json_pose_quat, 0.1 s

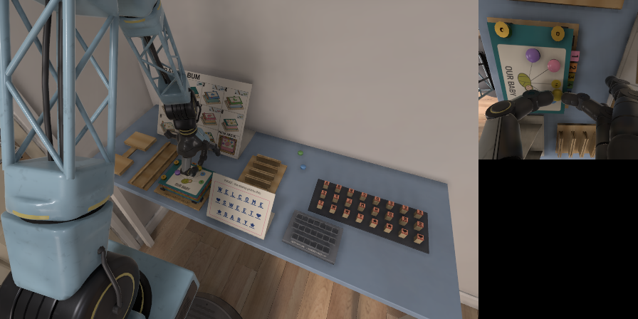R 559 96 861, 2 -1 -100, 100 -9 2, 12, tips 0 -20 159, 30 94 176, 0 15 161, -30 95 176. Base. Camera 51 -281 1540, 63 26 -73, 34 -94 -4
{"arm": {"position": [0.559, 0.096, 0.861], "rotation": [0.012, 0.739, 0.673, 0.005], "gripper": 0.012, "thumb": [0.000, -0.020, 0.159], "index": [0.030, 0.094, 0.176], "middle": [0.000, 0.015, 0.161], "ring": [-0.030, 0.095, 0.176]}, "base": [0.000, 0.000, 0.000]}

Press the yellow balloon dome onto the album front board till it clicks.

{"arm": {"position": [0.559, 0.098, 0.861], "gripper": 0.000, "thumb": [0.000, -0.004, 0.149], "index": [0.030, 0.095, 0.176], "middle": [0.000, -0.011, 0.144], "ring": [-0.030, 0.094, 0.176]}}
